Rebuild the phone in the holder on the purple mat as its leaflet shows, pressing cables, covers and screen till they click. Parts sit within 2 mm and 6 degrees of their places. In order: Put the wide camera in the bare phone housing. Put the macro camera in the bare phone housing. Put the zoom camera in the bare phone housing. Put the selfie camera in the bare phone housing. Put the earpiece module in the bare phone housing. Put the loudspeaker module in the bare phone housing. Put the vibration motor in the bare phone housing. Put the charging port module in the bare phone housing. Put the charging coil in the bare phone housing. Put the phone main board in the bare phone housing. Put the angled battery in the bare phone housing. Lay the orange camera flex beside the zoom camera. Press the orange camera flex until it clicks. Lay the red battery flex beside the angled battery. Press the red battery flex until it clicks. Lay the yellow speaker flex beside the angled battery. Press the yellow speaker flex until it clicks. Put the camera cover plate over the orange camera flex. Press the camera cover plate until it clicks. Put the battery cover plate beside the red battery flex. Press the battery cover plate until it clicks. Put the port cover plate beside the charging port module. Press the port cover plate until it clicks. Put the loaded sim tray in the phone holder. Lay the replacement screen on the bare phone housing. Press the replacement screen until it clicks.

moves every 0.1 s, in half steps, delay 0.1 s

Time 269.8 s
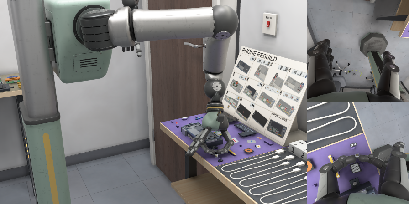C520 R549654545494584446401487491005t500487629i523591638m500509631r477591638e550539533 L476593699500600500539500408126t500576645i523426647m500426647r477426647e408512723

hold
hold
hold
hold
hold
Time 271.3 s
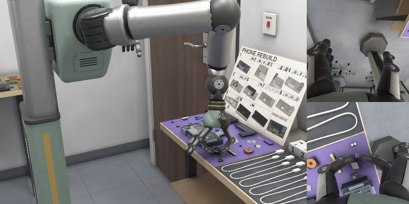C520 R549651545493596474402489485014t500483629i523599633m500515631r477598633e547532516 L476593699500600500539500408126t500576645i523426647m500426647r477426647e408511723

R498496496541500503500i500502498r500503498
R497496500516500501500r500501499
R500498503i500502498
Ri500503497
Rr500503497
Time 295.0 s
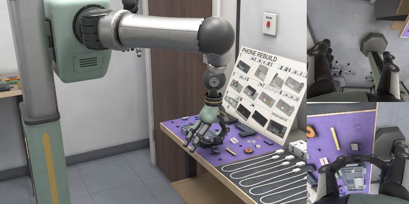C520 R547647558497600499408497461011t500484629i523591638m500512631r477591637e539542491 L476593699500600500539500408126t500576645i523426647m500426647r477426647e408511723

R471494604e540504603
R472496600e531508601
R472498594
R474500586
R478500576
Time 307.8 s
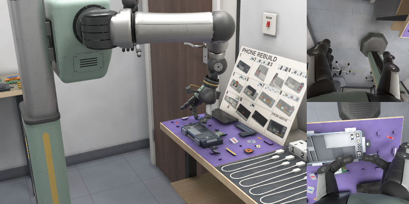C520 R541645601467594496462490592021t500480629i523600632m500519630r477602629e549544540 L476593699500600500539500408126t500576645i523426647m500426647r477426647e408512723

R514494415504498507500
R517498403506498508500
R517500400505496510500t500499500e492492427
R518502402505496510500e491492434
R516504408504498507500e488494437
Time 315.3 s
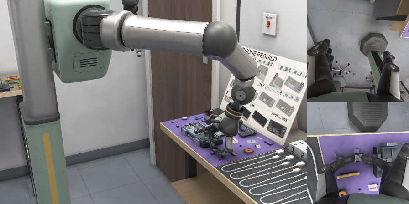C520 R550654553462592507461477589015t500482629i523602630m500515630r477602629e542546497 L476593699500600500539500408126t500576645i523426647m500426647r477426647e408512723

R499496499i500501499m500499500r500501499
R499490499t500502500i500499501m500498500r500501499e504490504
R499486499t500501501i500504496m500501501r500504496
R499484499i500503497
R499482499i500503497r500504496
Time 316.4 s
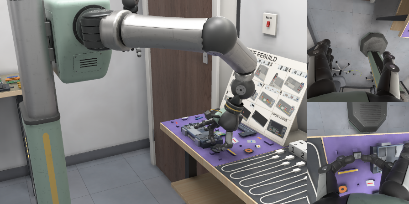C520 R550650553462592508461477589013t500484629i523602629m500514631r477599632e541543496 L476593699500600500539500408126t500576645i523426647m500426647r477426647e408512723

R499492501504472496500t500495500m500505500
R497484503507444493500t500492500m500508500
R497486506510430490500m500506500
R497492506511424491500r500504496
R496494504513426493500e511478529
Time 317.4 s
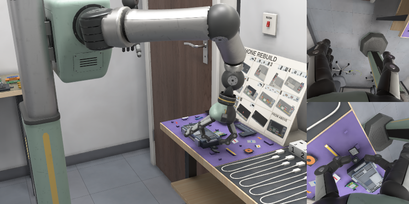C520 R549647555473596490404473503029t500476629i523603629m500522631r477598633e545536506 L476593699500600500539500408126t500576645i523426647m500426647r477426647e408511723

R497508503513430504500e505508521
R499512501511440505500r500506494
R497508500507464504500
Rr500504496
Rr500504496
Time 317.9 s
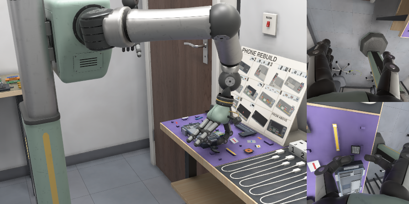C520 R549650556475596486419472448029t500476629i523603629m500522631r477599633e546536511 L476593699500600500539500408126t500576645i523426647m500426647r477426647e408511723

hold
R499502499r500504496
R499512499499500499500
R499522499
R499522499498500496500
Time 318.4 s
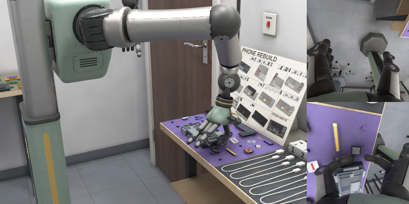C520 R549652556476596485420472448029t500476629i523603629m500522631r477598633e547537511 L476593699500600500539500408126t500576645i523426647m500426647r477426647e408511723

R500516497r500504496
R499508499
hold
hold
Rt500504500m500496500
Rt500505500m500495500r500505496
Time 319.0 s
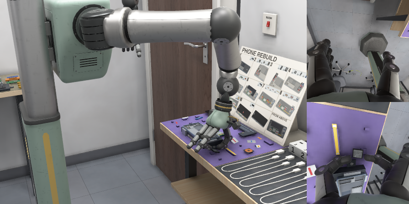C520 R549655556478596485419473448029t500476629i523603629m500522631r477598633e547539512 L476593699500600500539500408126t500576645i523426647m500426647r477426647e408511723

Rt500505500m500495500
Rt500504500m500496500
Rt500503500
Rt500500499m500499500
Ri500498502m500496498r500499500
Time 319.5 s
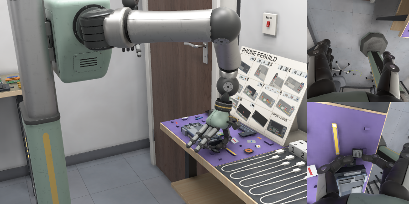C520 R549655556478596485419473448019t500481629i523603629m500517631r477601630e547539512 L476593699500600500539500408126t500576645i523426647m500426647r477426647e408511723

Ri500494505r500498502
R500498497t500501499m500496498r500497503
R499494499i500495504r500498501
R500488500i500495504m500497499r500498501
R500484500t500502500i500495504r500498502
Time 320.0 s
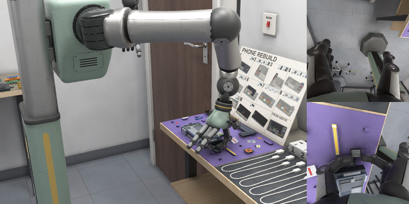C520 R549654556478596485419473448016t500480628i523597634m500514629r477597634e547539512 L476593699500600500539500408126t500576645i523426647m500426647r477426647e408511723

R499482499t500501501i500507494m500502502r500506495
R499480499t500502501
R499484499
Rm500501500
Rr500501499
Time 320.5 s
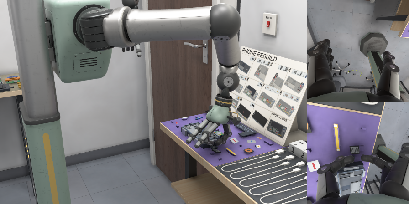C520 R549650556478596485419473448015t500482629i523602630m500514631r477601630e547536511 L476593699500600500539500408126t500576645i523426647m500426647r477426647e408511723

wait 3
Rt500497500m500504500
Rt500493500m500507500
Rm500507500
hold
hold
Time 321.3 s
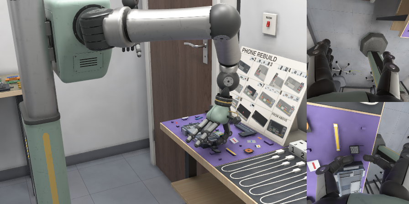C520 R549650556478596485419473448025t500478629i523603629m500520631r477602629e547536511 L476593699500600500539500408126t500576645i523426647m500426647r477426647e408511723

hold
hold
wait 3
R500510497503500497500
R501522496505502494500
R501522496505502494500
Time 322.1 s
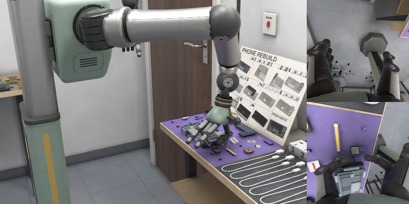C520 R550652556479597486419475448029t500476629i523603629m500523631r477602629e546537510 L476593699500600500539500408126t500576645i523426647m500426647r477426647e408511723

R501516499505500494500
R500508497
hold
hold
Rt500503500m500498500
Rt500506500m500495500
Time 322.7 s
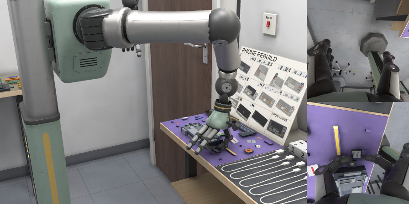C520 R550655555482598489418479447029t500476629i523603629m500522631r477602629e546539508 L476593699500600500539500408126t500576645i523426647m500426647r477426647e408511723

Rm500495500
Rm500495500
Rt500503500
Rt500499499m500498499
Rt500500499i500496504m500497499r500496503
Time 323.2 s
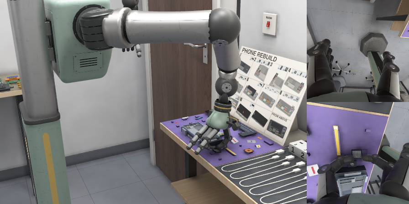C520 R550655555482598489418479447017t500482629i523603629m500516631r477602629e546539508 L476593699500600500539500408126t500576645i523426647m500426647r477426647e408511723

Rt500500499i500494505m500496499r500494505
Ri500494505m500497499
R499496499t500500501i500503497m500501501r500503497
R499492499t500501501r500505496
R499486499
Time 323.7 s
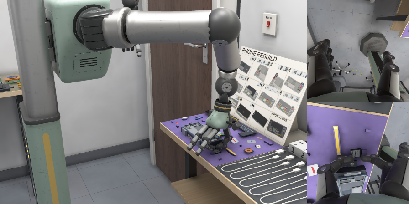C520 R550654555482598489418479447015t500482629i523600632m500514630r477599632e546539508 L476593699500600500539500408126t500576645i523426647m500426647r477426647e408511723

R500482500
R500482500t500501500
R499482499
hold
hold
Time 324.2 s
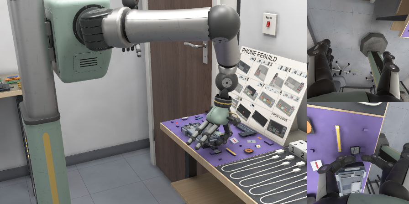C520 R550650555482598489418479447014t500483629i523603629m500515631r477603629e545537506 L476593699500600500539500408126t500576645i523426647m500426647r477426647e408511723

R499498499
hold
R497498500t500499500m500502500
R497502503504504493500t500495500m500505500
R497504509508508488500t500493500m500507500
R499502504505508491500
R497500500
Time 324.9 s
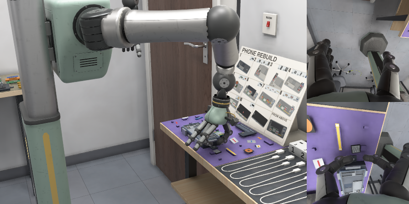C520 R550651557486599493415485450024t500479629i523603629m500520631r477603629e544537504 L476593699500600500539500408126t500576645i523426647m500426647r477426647e408511723

hold
hold
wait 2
R500500497
hold
hold
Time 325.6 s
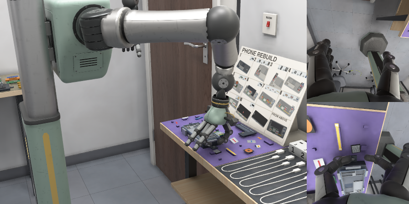C520 R550651557487599493414485451028t500476629i523603629m500522631r477603629e544537503 L476593699500600500539500408126t500576645i523426647m500426647r477426647e408511723

hold
R497512497
R497522497501498499500
R499522499e500526500
R500516500e501526499
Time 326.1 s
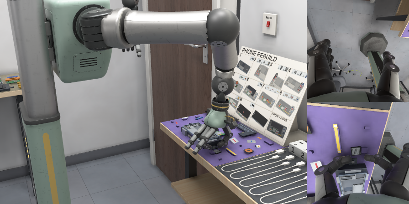C520 R550654556487599493415486450028t500476629i523603629m500522631r477603629e544539504 L476593699500600500539500408126t500576645i523426647m500426647r477426647e408511723

R499510499
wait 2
Rt500499500
R499502499
Rm500501501
hold
Rt500499501
hold
Rt500501501m500499501
Rt500505501m500496501
Rm500495500
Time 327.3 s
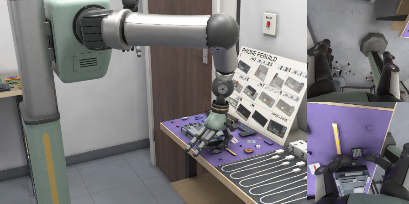C520 R550656557488599493415486450028t500477629i523603629m500522631r477603629e544542503 L476593699500600500539500408126t500576645i523426647m500426647r477426647e408512723

Rm500495500
Rt500503500m500496500
Rm500497500
Rt500501500m500499500
Rt500500499i500497502m500496498r500498502
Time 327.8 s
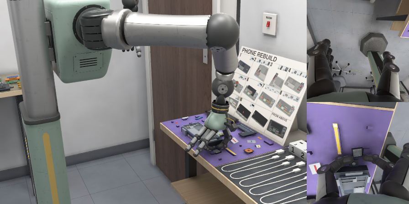C520 R550656557488599493415486450019t500481629i523603629m500517631r477603629e544542503 L476593699500600500539500408126t500576645i523426647m500426647r477426647e408512723

Ri500495504m500497498r500494505
R497498497t500501499m500496498
R497492497i500497503
R497486497i500496503r500495504
R497482497i500495504m500498500r500495504
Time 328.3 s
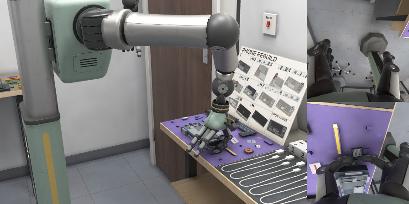C520 R550655557488599493415486450016t500480629i523598633m500513629r477597634e544542503 L476593699500600500539500408126t500576645i523426647m500426647r477426647e408512723

R497482500i500495504
R499482499t500502499i500496503r500498501
Rt500502501i500509493m500503502r500509493
Rt500502501r500510492
Rm500503501
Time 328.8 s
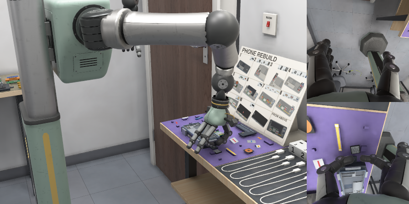C520 R550651556488599493415486450014t500482628i523598633m500513630r477597634e544540502 L476593699500600500539500408126t500576645i523426647m500426647r477426647e408512723

Rr500503497
R497498500
Rr500502498
R499498499t500499500m500501500r500504497
Rt500495500m500504500
Rt500493500m500507500r500502498
hold
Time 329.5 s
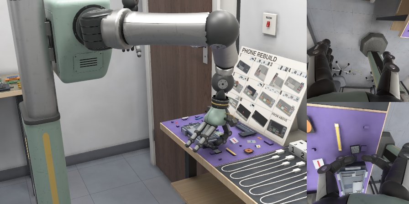C520 R550651557488599493415486450017t500482629i523603629m500516631r477602629e544540502 L476593699500600500539500408126t500576645i523426647m500426647r477426647e408512723

hold
hold
hold
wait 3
R499510499501504496500
R500522500504508493500
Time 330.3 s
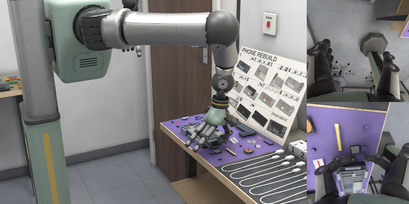C520 R550651557488599493415486450029t500476629i523603629m500522631r477603629e544540502 L476593699500600500539500408126t500576645i523426647m500426647r477426647e408512723

R499522499505508491500
R499514499504508493500
hold
hold
R500500500
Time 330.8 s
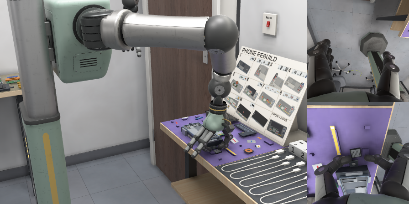C520 R550656557493600497411492455028t500476629i523603629m500522630r477603629e543542499 L476593699500600500539500408126t500576645i523426647m500426647r477426647e408512723

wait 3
Rt500504500m500497500
Rt500506500m500495500
hold
Rm500495500
Rt500499500m500499500
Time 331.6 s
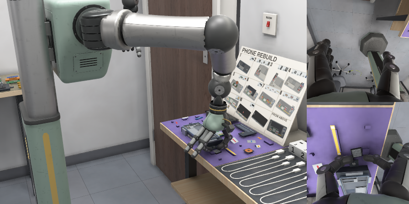C520 R550656557493600497411492455021t500480629i523603629m500519630r477603629e543543500 L476593699500600500539500408126t500576645i523426647m500426647r477426647e408512723

Rt500499499i500497502m500498499r500496504
R499498499i500496504r500494505
R499494499t500502499i500495504m500497499r500494505
R499488499i500494505r500496503
R499484499r500495503
